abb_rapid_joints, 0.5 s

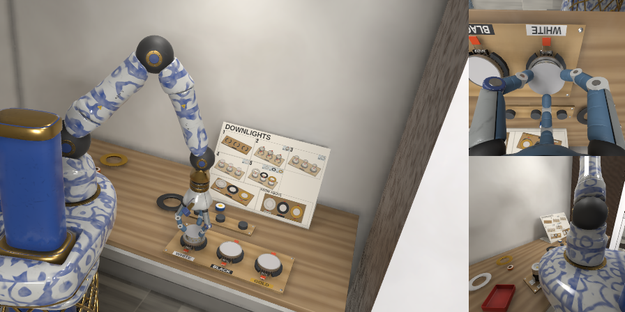R joints 78 34 -3 125 5 21 -130, 121 -365 64, 0 0 -100, 71 70 0, 50, tips 0 -33 146, 29 17 147, -29 16 147. Torso joints 591. Base. Camera -986 -443 899, 89 -1 -45, 5 -99 13
MoveAbsJ [78.0,34.4,-3.1,124.7,5.4,21.0,-130.1], vmax, fine, tool0;
g_MoveTo 50.1;
Set_thumb [0.0,-32.8,146.5];
Set_index [29.1,16.5,146.5];
Set_middle [-28.7,16.1,146.8];
Set_torso [591.2];
Set_base [0.0,0.0,0.0];

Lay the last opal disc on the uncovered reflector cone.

MoveAbsJ [78.1,36.3,-3.0,124.5,5.3,19.3,-130.0], vmax, fine, tool0;
g_MoveTo 35.3;
Set_thumb [0.0,-24.7,144.5];
Set_index [18.1,10.6,142.8];
Set_middle [-16.7,9.3,142.8];
Set_base [-0.1,0.1,0.0];
